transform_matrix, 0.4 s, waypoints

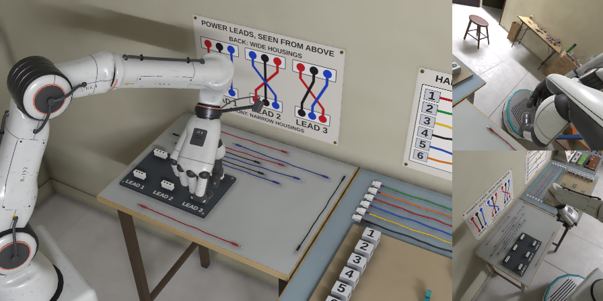R 525 -112 1009, 6 3 -100, -88 -46 -7, 4, tips 24 48 155, 25 85 157, 9 62 106, -14 57 94, -30 55 85. Base. Camera -66 -1007 2030, 45 62 -64, 78 -62 -6
matrix: 0.461 -0.885 0.064 0.525 -0.887 -0.461 0.028 -0.112 0.005 -0.070 -0.998 1.009; gripper: 0.004; thumb: 0.024 0.048 0.155; index: 0.025 0.085 0.157; middle: 0.009 0.062 0.106; ring: -0.014 0.057 0.094; little: -0.030 0.055 0.085
base: 0.000 0.000 0.000

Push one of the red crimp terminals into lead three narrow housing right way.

matrix: 0.348 -0.934 0.074 0.554 -0.915 -0.356 -0.189 -0.083 0.203 -0.002 -0.979 1.003; thumb: 0.024 0.047 0.154; index: 0.025 0.086 0.156; middle: 0.009 0.062 0.105
base: 0.001 0.000 0.000
